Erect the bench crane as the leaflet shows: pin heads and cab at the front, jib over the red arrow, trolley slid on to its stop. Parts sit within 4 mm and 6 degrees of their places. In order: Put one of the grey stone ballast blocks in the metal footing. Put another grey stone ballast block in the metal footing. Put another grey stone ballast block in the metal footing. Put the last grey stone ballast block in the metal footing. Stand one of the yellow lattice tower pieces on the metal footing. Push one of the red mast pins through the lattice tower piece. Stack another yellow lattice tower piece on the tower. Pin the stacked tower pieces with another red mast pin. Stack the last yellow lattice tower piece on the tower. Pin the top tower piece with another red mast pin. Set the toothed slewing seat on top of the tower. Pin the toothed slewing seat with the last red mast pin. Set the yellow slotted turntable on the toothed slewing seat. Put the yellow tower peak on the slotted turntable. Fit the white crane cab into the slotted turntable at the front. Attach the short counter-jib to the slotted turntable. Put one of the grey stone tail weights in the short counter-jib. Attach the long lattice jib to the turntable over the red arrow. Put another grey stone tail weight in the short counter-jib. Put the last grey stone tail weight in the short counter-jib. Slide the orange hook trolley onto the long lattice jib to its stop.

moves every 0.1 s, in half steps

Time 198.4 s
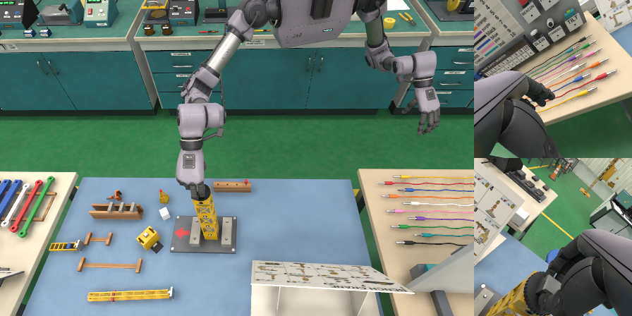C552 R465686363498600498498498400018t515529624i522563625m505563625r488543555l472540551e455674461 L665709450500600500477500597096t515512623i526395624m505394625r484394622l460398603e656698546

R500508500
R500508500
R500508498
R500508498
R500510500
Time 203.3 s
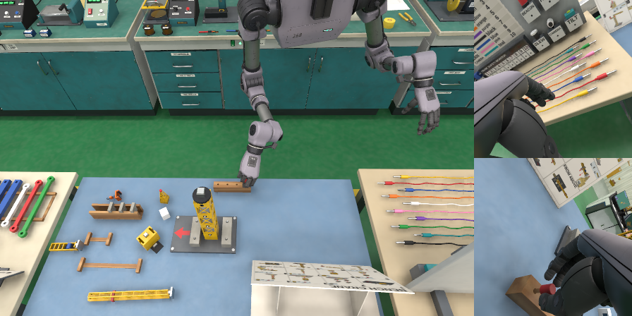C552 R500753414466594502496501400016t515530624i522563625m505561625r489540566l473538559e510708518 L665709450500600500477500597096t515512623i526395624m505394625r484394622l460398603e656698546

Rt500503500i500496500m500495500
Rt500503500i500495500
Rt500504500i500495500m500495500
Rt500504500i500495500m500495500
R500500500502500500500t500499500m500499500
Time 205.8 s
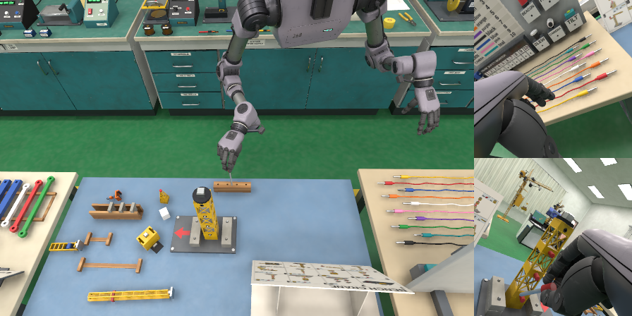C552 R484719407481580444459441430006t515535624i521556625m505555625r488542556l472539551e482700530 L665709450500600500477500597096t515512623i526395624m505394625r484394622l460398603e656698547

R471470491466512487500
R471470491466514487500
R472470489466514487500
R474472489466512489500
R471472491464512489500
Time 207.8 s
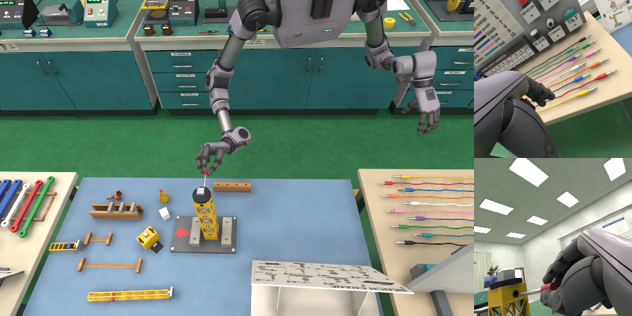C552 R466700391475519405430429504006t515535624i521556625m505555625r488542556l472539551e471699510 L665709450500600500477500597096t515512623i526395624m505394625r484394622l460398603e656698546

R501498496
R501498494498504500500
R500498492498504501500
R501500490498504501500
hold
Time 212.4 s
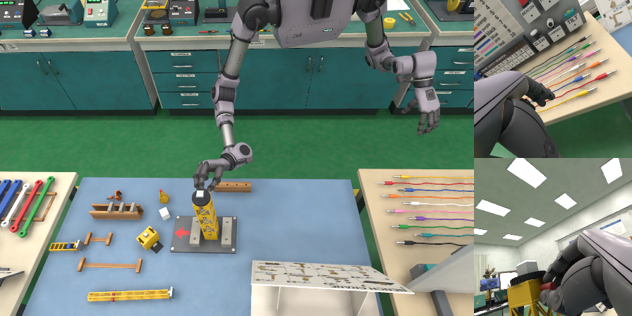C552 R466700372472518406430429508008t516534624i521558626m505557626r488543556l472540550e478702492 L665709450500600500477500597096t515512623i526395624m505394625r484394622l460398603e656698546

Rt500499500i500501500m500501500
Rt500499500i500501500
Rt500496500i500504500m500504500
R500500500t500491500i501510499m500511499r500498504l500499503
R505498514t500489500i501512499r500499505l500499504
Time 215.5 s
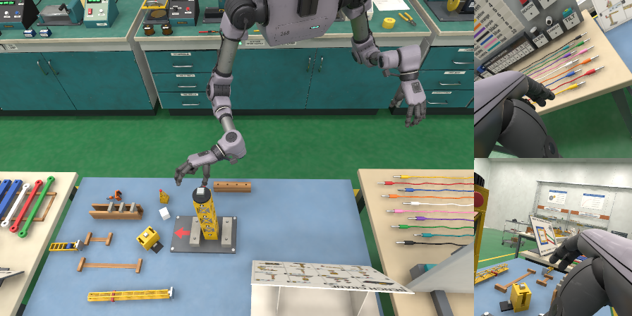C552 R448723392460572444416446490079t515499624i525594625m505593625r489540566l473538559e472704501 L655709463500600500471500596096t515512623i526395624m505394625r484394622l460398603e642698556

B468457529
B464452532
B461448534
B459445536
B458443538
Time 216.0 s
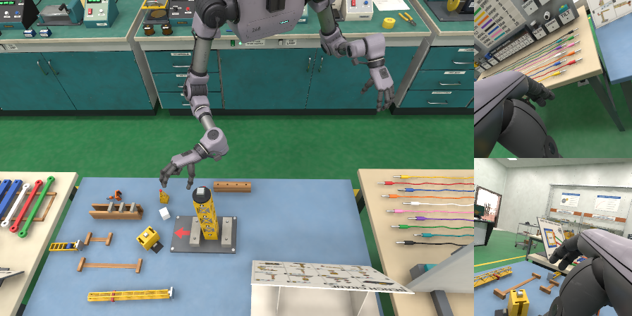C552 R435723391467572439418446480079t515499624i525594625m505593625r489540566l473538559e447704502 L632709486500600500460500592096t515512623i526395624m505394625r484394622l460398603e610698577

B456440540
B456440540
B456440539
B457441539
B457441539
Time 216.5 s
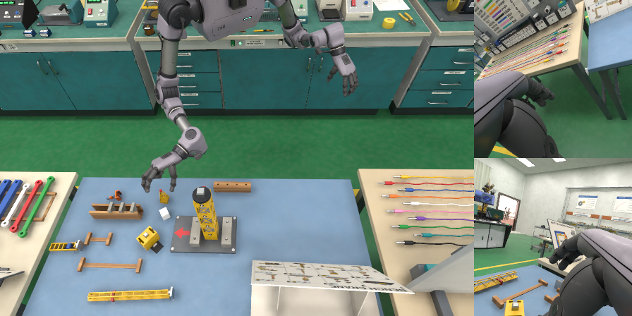C552 R419723388476572435422446469079t515499624i525594625m505593625r489540566l473538559e415704499 L601709510500600500447500585096t515512623i526395624m505394625r484394622l460398603e566698597

B459444537
B460446536
B463450533
B467455530
B471461526
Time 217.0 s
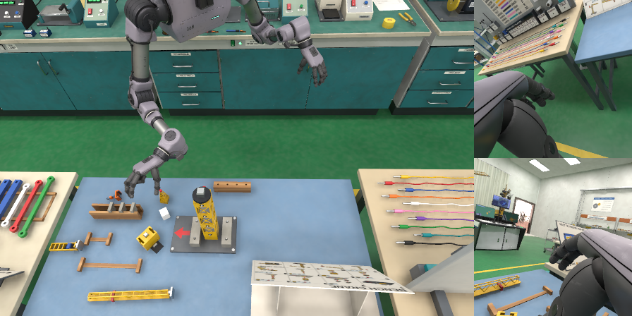C552 R406723383484572433426446460079t515499624i525594625m505593625r489540566l473538559e388704493 L572710526500600500437500578096t515512623i526395624m505394625r484394622l460398603e526698609

B474466523
B477471520
B482477515
B488484511
B493491506
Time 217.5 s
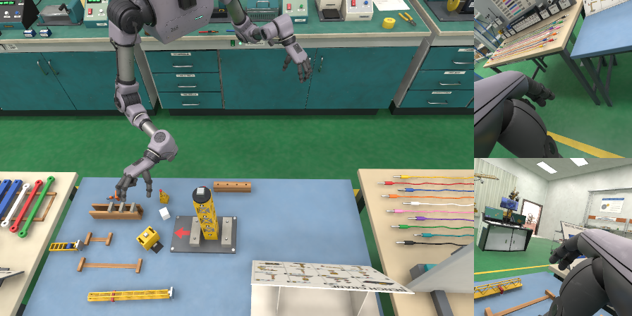C552 R401723381488572432428446455079t515499624i525594625m505593625r489540566l473538559e375704489 L558710533500600500433500574096t515512623i526395624m505394625r484394622l460398603e505698613

hold
hold
hold
hold
hold
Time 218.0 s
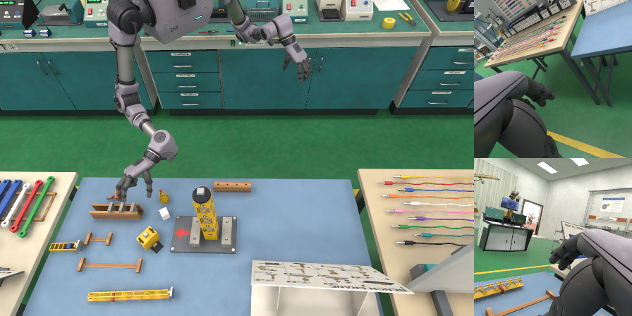C552 R401723381488572432429446455079t515499624i525594625m505593625r489540566l473538559e374704489 L558709533500600500433500574096t515512623i526395624m505394625r484394622l460398603e504698613

hold
hold
R501506493506498500500
R500516486514498500500
R499524475524496498500
R499530466531494499500
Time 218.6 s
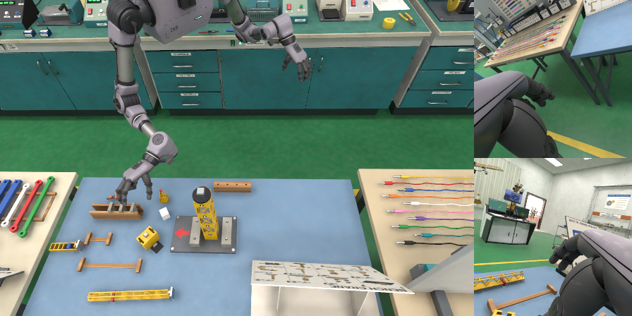C552 R401726378490578439429451449079t515499624i525594625m505593625r489540566l473538559e375704486 L558709533500600500433500574096t515512623i526395624m505394625r484394622l460398603e504698613

R499536460537492499500
R499540460538492497500
R499540460539492496500
R499540460541492497500
R499538460541492497500
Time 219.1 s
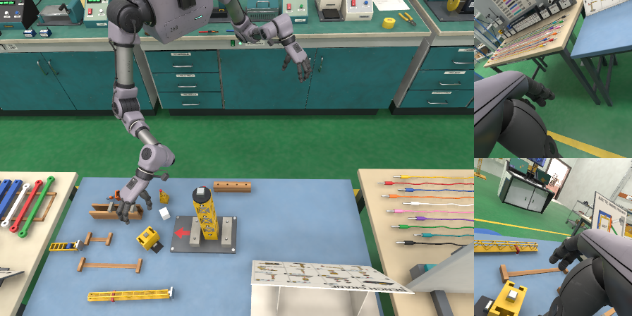C552 R400737369495595468432474431079t515499624i525594625m505593625r489540566l473538559e378700473 L558709533500600500433500574096t515512623i526395624m505394625r484394622l460398603e503698613

R497538462538492497500
R496536466535494497500
R496532469531494496500
R498522476524494498500
R500514486515496498500
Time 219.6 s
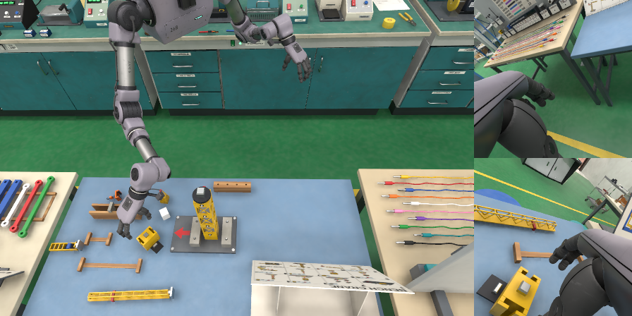C552 R400746362500600497436497423079t515499624i525594625m505593625r489540566l473538559e385695459 L558709533500600500433500574096t515512623i526395624m505394625r484394622l460398603e503698613

hold
R500502500
hold
hold
R508516491
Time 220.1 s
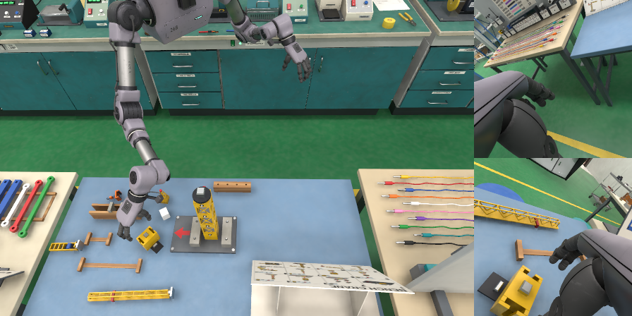C552 R400747361500600500437500423079t515499624i525594625m505593625r489540566l473538559e386694458 L558709533500600500433500574096t515512623i526395624m505394625r484394622l460398603e503698613

R519532485
R525544482
R521544487t500501500i500497500m500498500
R512544493t500505500i499494500m500495500
R506536497t500508500i499491500m500492500
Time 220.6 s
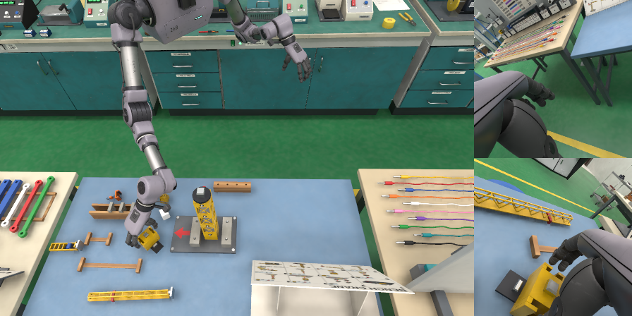C552 R404757358500600500437500423072t515502625i524589625m505590625r489540566l473538559e396692455 L558709533500600500433500574096t515512623i526395624m505394625r484394622l460398603e503699613

R501520499500500500500t500510500i499490500m500490500
Rt500511500i499489500m500489500
Rt500510500i500499500m500495500
Rt501506500i500497500m500498499r500500499
Rt501515499i500493500m500494499r500500497l500500497
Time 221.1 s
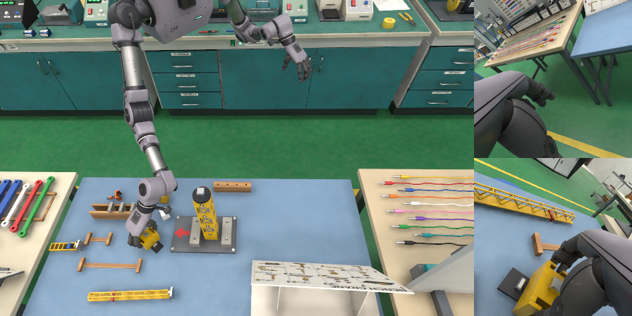C552 R404759358500600500437500423059t515509625i524583625m505583625r489540565l473538559e398692454 L558709533500600500433500574096t515512623i526395624m505394625r484394622l460398603e503698613

R500500500t502522497i499488499m500490497
Rm500490498r500500497
Rt502522496i499486498m500487497r500500497l500500498
R500500500i499485498l500500498
Rr500500497l500500498
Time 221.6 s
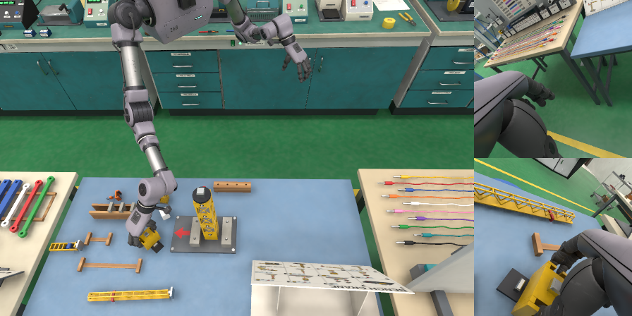C552 R404759358500600500437500423050t515515624i524580625m505580625r489540561l473538555e398692454 L558709533500600500433500574096t515512623i526395624m505394625r484394622l460398603e504698613

R500496500l500501498
R501480501m500488498r500501497l500501498
R503458500500496500500
R507434496501486501500i499487498r500501498l500501498
R514418494501474501500
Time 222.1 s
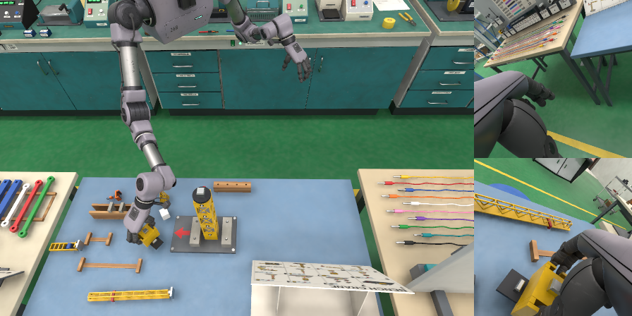C552 R405750358500600500442500419050t515515624i523580625m505579625r488541557l472539552e394693455 L558709533500600500433500574096t515512623i526395624m505394625r484394622l460398603e504698613

R523416496503466500500
R528424499503462500500t501522496r500501499l500501499
R531430499504460501500
R531436499503460500500
R534436499503460500500
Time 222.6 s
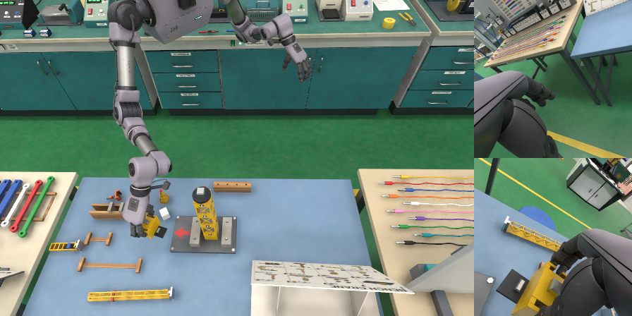C552 R413732358499600502472502404050t514515624i523580625m505580625r488542556l472540551e387692455 L558709533500600500433500574096t515512623i526395624m505394625r484394622l460398603e504698613

R533434500503460500500
R534432499503462500500
R533430500503462500500
R534432502504462498500
R535430503503460500500
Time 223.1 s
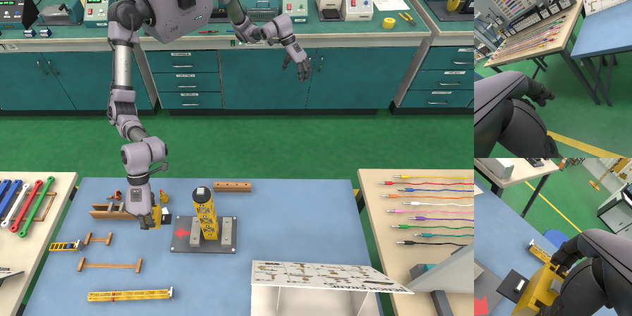C552 R421715358497600504507504400050t514515624i523580625m505580625r488542556l472540551e384688451 L558709533500600500433500574096t515512623i526395624m505394625r484394622l460398603e504698613

R534434502503460500500
R534434502503460500500
R531434502501462499500
R533432503501460499500
R531434505503460500500
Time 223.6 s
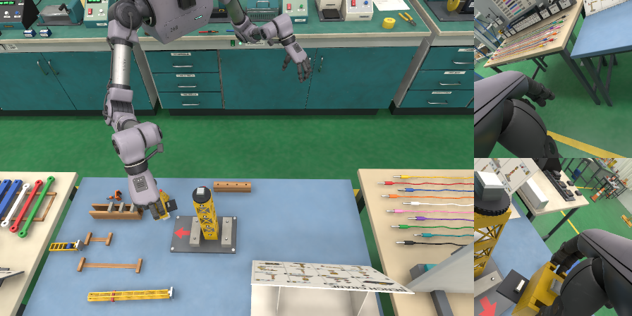C552 R430699359495600504542506409050t514515624i523580625m505580625r488542556l472540551e384682445 L558709533500600500433500574096t515512623i526395624m505394625r484394622l460398603e504698613

R531432502503460500500
R531434502501462499500
R531432505501462499500
R533436506501462499500
R536438506501462499500t503522496m500488497r500501500
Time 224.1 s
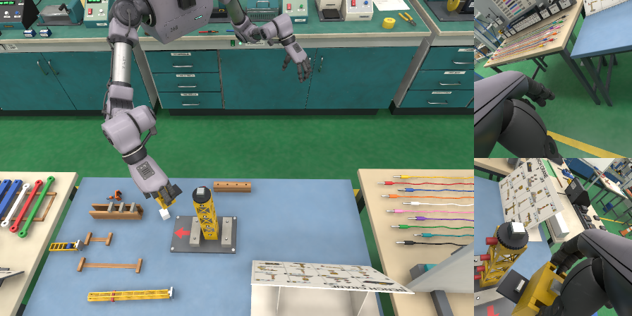C552 R438682361495600503570506429050t514515624i523580625m505580625r488542556l472540551e389675437 L558709533500600500433500574096t515512623i526395624m505394625r484394622l460398603e503698613

R543440507503462497500
R548442507501460496500
R555446505500460497500
R558452505500462497500
R564458505500462494500
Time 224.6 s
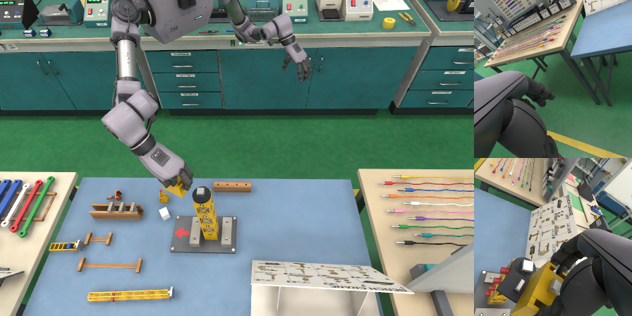C552 R452669362496600502590504458050t515515624i523580625m505579625r488543556l472540551e403666431 L558709533500600500433500574096t515512623i526395624m505394625r484394622l460398603e503699613

R564466505500462494500
R555480505498462496500
R547494505498462496500
R533512503500464497500
R523522502499470499500
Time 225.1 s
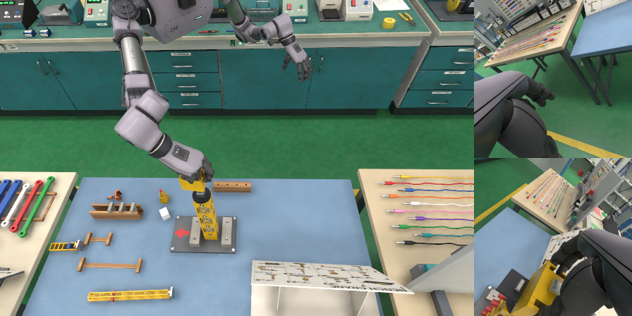C552 R464668363499600501599501489050t515515624i523580625m505579625r488543556l472540551e415657429 L558709533500600500433500574096t515512623i526395624m505394625r484394622l460398603e503699613

R513528501499480499500
R507530501
R501522499500498500500
hold
hold
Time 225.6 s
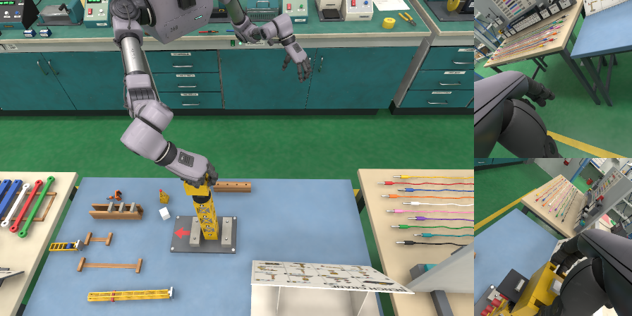C552 R465673363500600500600500496050t515515624i523580625m505579625r488543556l472540551e416658429 L558709533500600500433500574096t515512623i526395624m505394625r484394622l460398603e504698613

R500496500
hold
hold
R503498500500498500500
R504500501
R506502503501496499500
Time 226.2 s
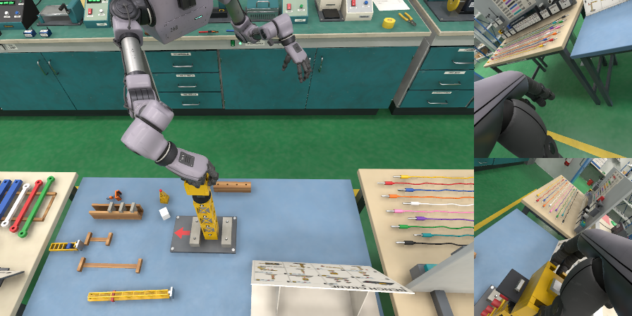C552 R466674364500600500600500497050t515515624i523580625m505579625r488543556l472540551e416658430 L558709533500600500433500574096t515512623i526395624m505394625r484394622l460398603e504698613

R503504503
R501502501
hold
R501502499
R501506499
